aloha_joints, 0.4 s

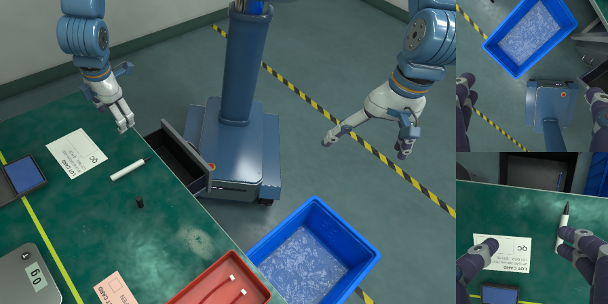R joints 129 18 92 -18 -42 -55, 545 -330 886, -8 1 -100, 58 81 -4, 70, tips 0 -49 146, 12 38 147, -12 38 147. L joints 130 0 66 0 -63 90, 659 225 1016, 0 0 -100, 0 -100 0, 126, tips 0 75 145, 12 -74 147, -12 -74 147. Torso joints 730. Camera 1067 -61 1461, -62 3 -78, -7 99 9
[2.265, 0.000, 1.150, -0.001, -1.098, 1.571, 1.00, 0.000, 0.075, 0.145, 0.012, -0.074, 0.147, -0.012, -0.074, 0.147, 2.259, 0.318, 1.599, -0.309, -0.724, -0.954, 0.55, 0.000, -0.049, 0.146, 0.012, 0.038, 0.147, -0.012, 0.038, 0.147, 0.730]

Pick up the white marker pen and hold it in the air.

[2.265, 0.000, 1.149, 0.000, -1.101, 1.571, 1.00, 0.000, 0.075, 0.145, 0.012, -0.074, 0.147, -0.012, -0.074, 0.147, 2.067, 0.146, 1.463, -0.114, -0.586, -0.832, 0.34, 0.000, -0.033, 0.146, 0.012, 0.026, 0.147, -0.012, 0.026, 0.147, 0.730]
